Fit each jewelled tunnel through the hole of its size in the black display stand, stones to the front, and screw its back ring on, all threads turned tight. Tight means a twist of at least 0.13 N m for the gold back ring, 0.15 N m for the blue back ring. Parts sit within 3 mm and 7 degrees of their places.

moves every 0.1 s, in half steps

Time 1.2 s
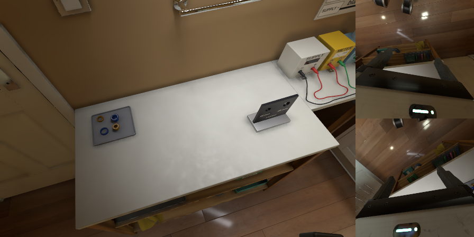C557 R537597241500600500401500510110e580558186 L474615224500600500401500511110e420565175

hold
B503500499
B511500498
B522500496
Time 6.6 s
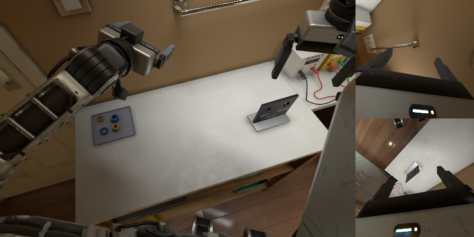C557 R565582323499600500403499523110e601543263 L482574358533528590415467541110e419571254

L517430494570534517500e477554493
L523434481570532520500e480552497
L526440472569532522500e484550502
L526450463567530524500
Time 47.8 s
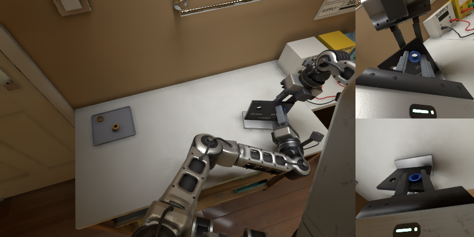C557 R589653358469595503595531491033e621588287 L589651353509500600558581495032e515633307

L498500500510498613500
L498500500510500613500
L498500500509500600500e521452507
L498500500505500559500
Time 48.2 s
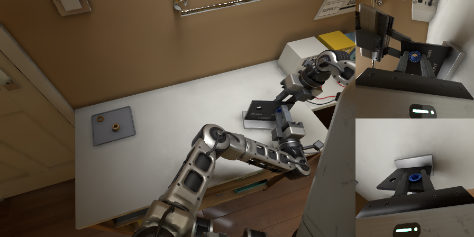C557 R589653358469595503595531491033e621588287 L589651353509500600481598502032e519623309

L498500500501498520500
hold
hold
L500500500500500500500
hold
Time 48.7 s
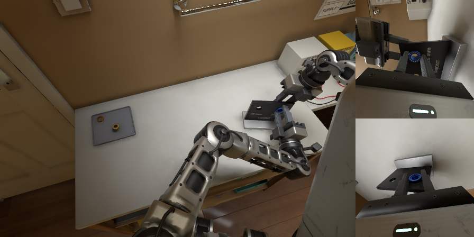C557 R589653358469595503595531491033e621588287 L589651353509500600471596503032e520622309

hold
hold
L500500500500500500500
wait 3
L500500500500500500510
L500500500500500500508
hold
hold
L500498500500500498500
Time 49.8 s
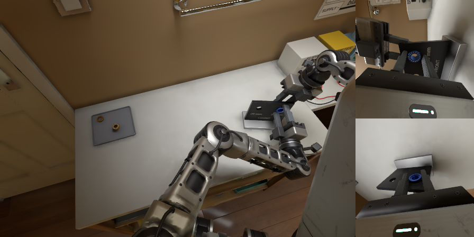C557 R589653358469595503595531491033e621588287 L589652353509500600471596503040e520622309

L500498500497500465500
L500500500493500422500
L498500500491500400500
L498500500491500396500
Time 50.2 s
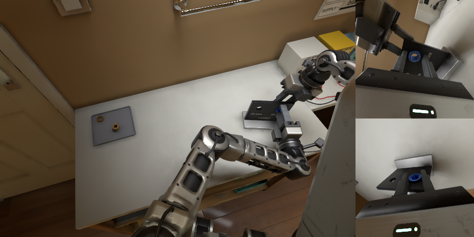C557 R589653358469595503595531491033e621588287 L589651353508500600518598498040e517627308

L500500500491500396500
L500500500491500396500
L500498500491500396500
L502498500494500394500
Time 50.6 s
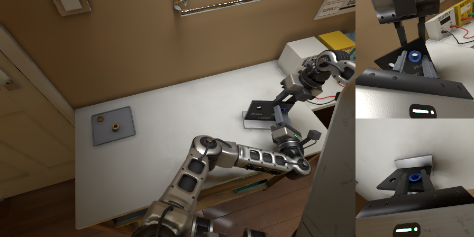C557 R589653358469595503595531491033e621588287 L589651353508501600583556493040e514637305

L500500500494500394500
L500500500491500396500
L498498500491500396500e494528483
L500498500491500396500
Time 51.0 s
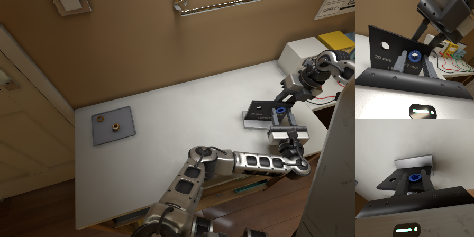C557 R589653358469595503595531492033e621588287 L589651353508500600598480492040e513644301

L500500500491500396500
L500500500492500394500
L500500500492500394500
L500500500491500396500e499522478
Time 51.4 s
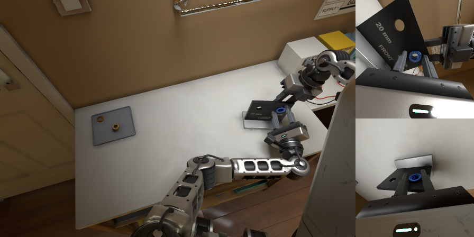C557 R589653358469595503595531492033e621588287 L589652353509500600553416495040e512651295

L500498500491500396500
L500498500491500396500
L500500498493500410500
L500500498496502433500
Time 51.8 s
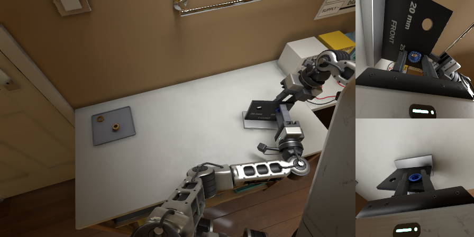C557 R589653358469595503595531492033e621588287 L589651353508500600482402501040e513656290

L500500500496500459500
L500500500497500479460
L500498500499500492500
L500500500
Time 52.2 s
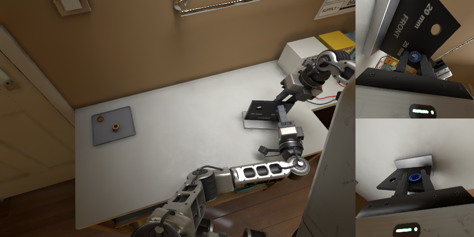C557 R589653358469595503595531492033e621588287 L589651353509500600462408503032e513657289

hold
hold
L500500500503500533500e498490514
L500500500508500580500
L500500500510500607500
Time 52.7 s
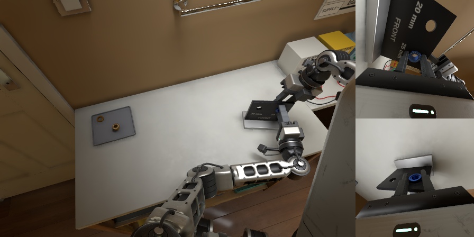C557 R589653358469595503595531492033e621588287 L589651353508500600489401501032e513655291

L500500500510500611500
L500500500510500613500e498472530
L500500500510500613500
L500500500510500613500
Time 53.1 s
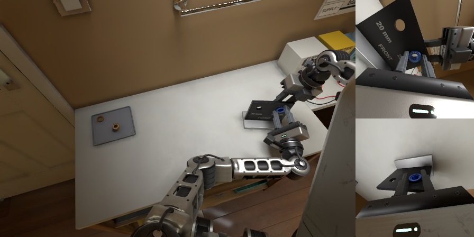C557 R589653358469595503595531492033e621588287 L589651353508500600567426494032e512649297

L500500500510500613500
L500502500510500613500e502464527
L500502500510500613500
L500502500510500613500
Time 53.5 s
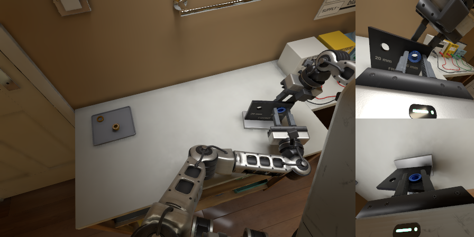C557 R589653358469595503595531492033e621588287 L589651353509500600600502491032e513642302

L498502500510500611500
L498502500510500613500
L498502500510500613500
L498502500508500612500
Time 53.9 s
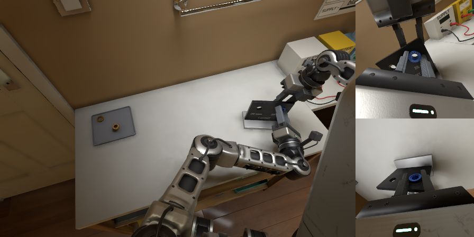C557 R589653358469595502595531491033e621588287 L590651353509499600565576495032e515634306

L498502500508498612500e514452514
L498500500510498613500
L498500500510500611500
L498500500507500578500
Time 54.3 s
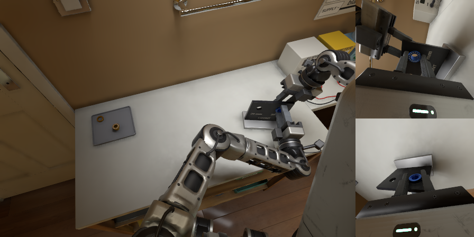C557 R589653358469595502595531491033e621588287 L590651353509500600486599502032e519624309

L498500500503498533500
hold
hold
L498500500500500498510
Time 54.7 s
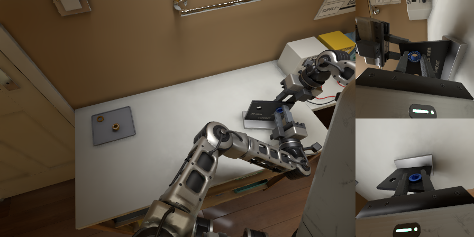C557 R589653358469595502595531491033e621588287 L590651353509500600471596503032e520622309

L498500500500500498508
hold
hold
L500498500498500486500
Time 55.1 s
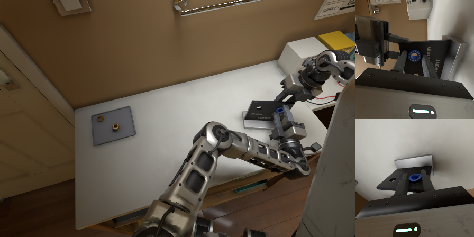C557 R589653358469595503595531491033e621588287 L589652353509500600472596503040e519622309

L500498500494500447500
L502500500493500412500
L502500500491500396500
R498500498 L500500500492500394500
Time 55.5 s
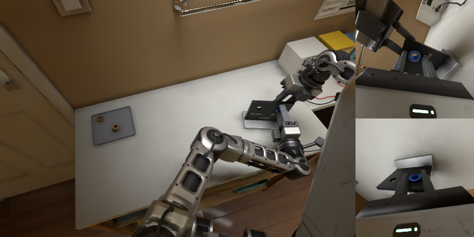C557 R589653358469595503595531491033e621588287 L589652353509500600527596497040e517629308

L500498500491500396500
L500500500491500396500
L500498500492500394500e490532486
L500498500492500394500
